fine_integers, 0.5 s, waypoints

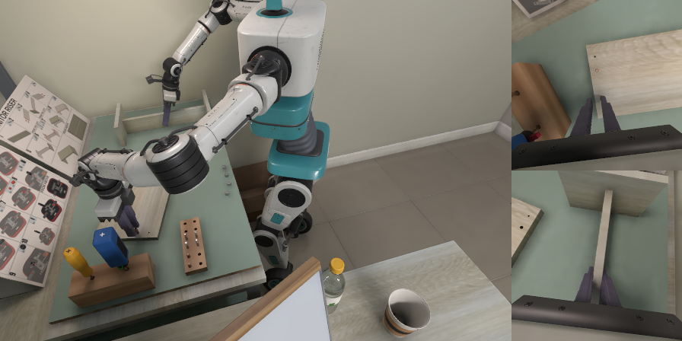R 596 -104 799, 30 17 -94, 50 -87 0, 16. L 398 474 832, 0 0 -100, 25 -97 0, 20. Base. Camera -105 863 1534, 20 -69 -69, -97 -25 -4
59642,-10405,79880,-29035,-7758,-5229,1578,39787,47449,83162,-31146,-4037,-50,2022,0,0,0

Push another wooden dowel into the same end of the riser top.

59617,-10383,79794,-29003,-7733,-5156,0,39722,47869,80788,-31138,-4036,-33,2022,-16,-4,1
